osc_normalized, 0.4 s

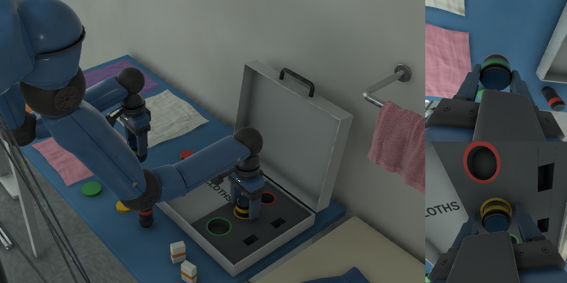R 550 -205 56, 0 0 -100, 0 -100 0, 68. L 416 143 107, 0 0 -100, 0 -100 0, 55. Base. Camera -222 -1116 1198, 47 64 -61, 81 -59 0

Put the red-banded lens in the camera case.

[0.001, 0.000, 0.067, 0.000, 0.000, 0.000, -0.45, 0.000, 0.000, 0.000, 0.000, 0.000, 0.000, -0.05, 0.000, 0.000, 0.000]
